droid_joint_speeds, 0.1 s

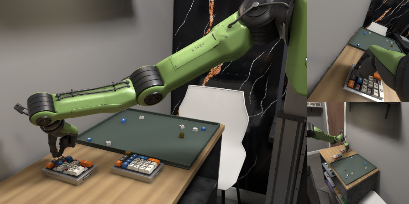R joints 34 45 42 -106 140, 367 -652 56, 3 -26 -96, -99 -16 1, 4, tips 16 32 125, 16 58 126, 6 44 68, -10 42 60. Torso joints 699. Base. Camera 886 102 500, -76 -57 -31, -60 80 1

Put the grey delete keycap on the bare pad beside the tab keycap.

[-0.17, -0.02, 0.24, -0.01, -0.04, 0.99, 0.000, 0.000, 0.000, 0.000, 0.000, 0.000, 0.000, 0.000, 0.000, 0.000, 0.000, 0.000, 0.000, 0.000, 0.000, 0.00]
